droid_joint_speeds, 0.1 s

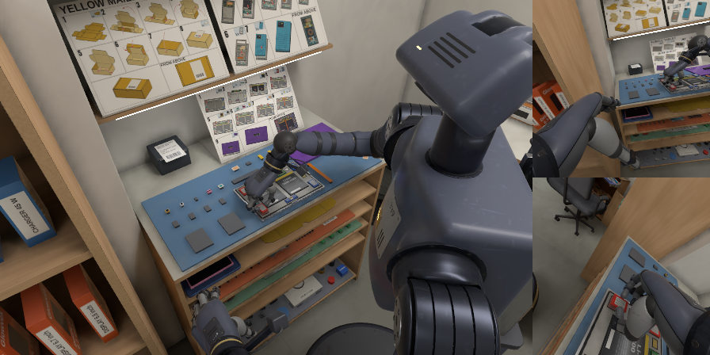R joints 2 49 -10 118 63 -68 -21, 435 -256 32, 0 0 -100, 67 75 0, 9, tips 18 30 106, 18 63 108, 7 45 63, -10 43 56, -22 41 51. L joints -4 33 5 134 71 -71 5, 391 145 145, -4 -56 -83, -84 46 -27, 96, tips 15 12 123, 21 -106 124, 4 -106 125, -13 -107 122, -28 -104 102. Torso joints 687. Camera 219 468 817, 20 -73 -66, -97 -23 -4

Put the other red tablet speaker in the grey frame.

[-0.03, -0.01, -0.01, -0.04, -0.01, 0.04, -0.05, 1.00, 0.000, 0.000, 0.000, 0.000, 0.000, 0.000, 0.000, 0.000, 0.000, 0.000, 0.000, 0.000, 0.000, 0.000, 0.000, 0.00, 0.00, 0.00, 0.00, 0.00, 0.00, 0.00, 0.00, 0.000, 0.000, 0.000, 0.000, 0.000, 0.000, 0.000, 0.000, 0.000, 0.000, 0.000, 0.000, 0.000, 0.000, 0.000, 0.000]
